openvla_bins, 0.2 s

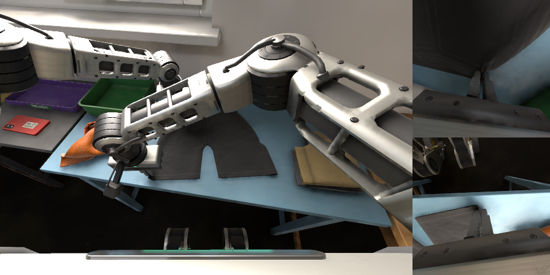R -167 100 465, 0 52 86, -100 3 -2, 4. L -98 -108 614, 6 39 92, -100 8 4, 8. Base. Head 0 54. Camera 1232, 0 -58 -81

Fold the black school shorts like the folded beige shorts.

130 124 123 128 126 130 13 129 125 125 130 127 129 15 128 128 128 128 128
